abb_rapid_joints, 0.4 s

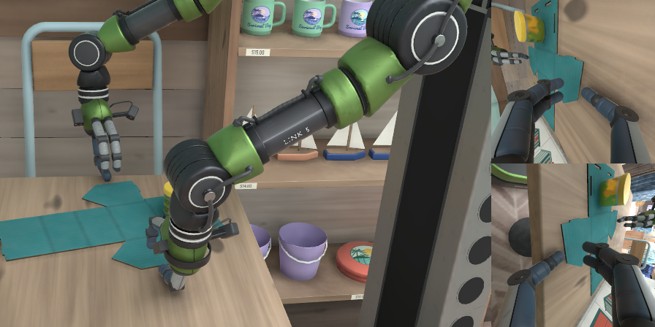R joints 22 21 37 10 -62 -117, 494 -263 784, 0 76 -65, 0 65 76, 26, tips 0 -21 145, 12 22 146, -12 22 146. L joints -6 14 49 10 -62 -88, 491 56 783, 0 -76 -66, -1 66 -76, 26, tips 0 21 145, 12 -22 147, -12 -22 146. Torso joints 788. Base. Camera 802 922 1384, -41 -81 -43, -90 42 8
T_ROB_R: MoveAbsJ [21.8,21.4,37.2,9.7,-62.3,-116.8], vmax, fine, tool0;
T_ROB_R: g_MoveTo 26.4;
T_ROB_R: Set_thumb [0.0,-21.4,144.9];
T_ROB_R: Set_index [11.5,22.1,146.5];
T_ROB_R: Set_middle [-11.5,22.1,146.5];
T_ROB_L: MoveAbsJ [-5.9,13.7,48.9,10.2,-62.0,-88.4], vmax, fine, tool0;
T_ROB_L: g_MoveTo 25.8;
T_ROB_L: Set_thumb [0.0,20.8,144.6];
T_ROB_L: Set_index [11.5,-22.2,146.7];
T_ROB_L: Set_middle [-11.5,-22.0,146.4];
Set_torso [788.1];
Set_base [0.0,0.0,0.0];

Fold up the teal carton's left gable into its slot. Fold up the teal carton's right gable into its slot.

T_ROB_R: MoveAbsJ [21.5,20.8,38.5,9.6,-63.0,-116.4], vmax, fine, tool0;
T_ROB_R: g_MoveTo 29.7;
T_ROB_R: Set_thumb [0.0,-24.5,145.9];
T_ROB_R: Set_index [11.5,22.1,146.2];
T_ROB_R: Set_middle [-11.5,22.1,146.2];
T_ROB_L: MoveAbsJ [-6.2,13.5,49.4,10.2,-62.5,-88.1], vmax, fine, tool0;
T_ROB_L: g_MoveTo 30.4;
T_ROB_L: Set_thumb [0.0,25.1,145.5];
T_ROB_L: Set_index [11.5,-22.5,146.8];
T_ROB_L: Set_middle [-11.5,-22.3,146.5];
Set_base [0.1,-0.1,0.0];
